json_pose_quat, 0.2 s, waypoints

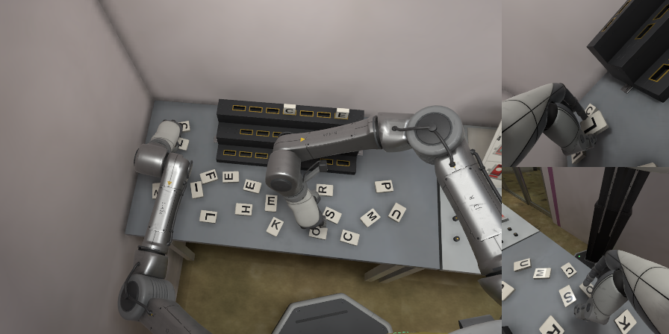R 464 6 965, 26 -38 -89, -96 -2 -27, 22, tips 14 24 134, 16 78 136, 7 47 80, -11 43 71. L 777 377 904, 19 9 -98, -90 41 -13, 15, tips 15 -29 134, 17 -73 135, 7 -47 74, -10 -43 66. Base. Camera 198 185 2088, 35 -1 -94, -19 -98 -6
{"right": {"position": [0.464, 0.006, 0.965], "rotation": [0.040, 0.675, -0.698, 0.234], "gripper": 0.022, "thumb": [0.014, 0.024, 0.134], "index": [0.016, 0.078, 0.136], "middle": [0.007, 0.047, 0.080], "ring": [-0.011, 0.043, 0.071]}, "left": {"position": [0.777, 0.377, 0.904], "rotation": [0.104, -0.542, 0.834, -0.013], "gripper": 0.015, "thumb": [0.015, -0.029, 0.134], "index": [0.017, -0.073, 0.135], "middle": [0.007, -0.047, 0.074], "ring": [-0.010, -0.043, 0.066]}, "base": [0.000, 0.000, 0.000]}

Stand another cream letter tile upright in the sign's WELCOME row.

{"right": {"position": [0.441, 0.036, 0.935], "rotation": [0.016, 0.617, -0.780, 0.103], "ring": [-0.011, 0.044, 0.070]}, "left": {"position": [0.771, 0.333, 0.955], "rotation": [0.224, -0.448, 0.865, -0.036], "gripper": 0.000, "thumb": [0.017, -0.048, 0.128], "index": [0.019, -0.053, 0.130], "middle": [0.007, -0.047, 0.071], "ring": [-0.010, -0.043, 0.063]}}
